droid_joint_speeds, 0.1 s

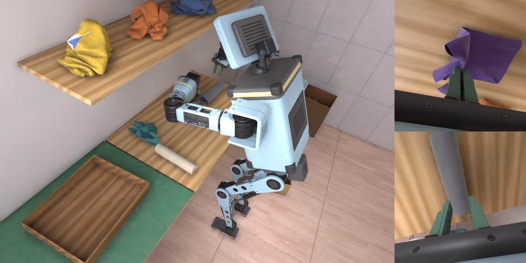R joints 88 66 -56 114 -103 96 133, 478 -358 178, 14 0 -99, 99 1 14, 30. L joints 106 10 -91 91 79 -88 80, 468 -16 95, -1 0 -100, -1 -100 0, 3. Torso joints 399. Base. Camera -139 1115 1149, 31 -65 -69, -85 -51 10

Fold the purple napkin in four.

[0.00, 0.00, 0.00, 0.00, 0.00, 0.00, 0.00, 0.73, -0.03, -0.07, -0.02, -0.08, -0.03, 0.02, 0.00, 0.95, 0.000, 0.000, 0.000, 0.00]
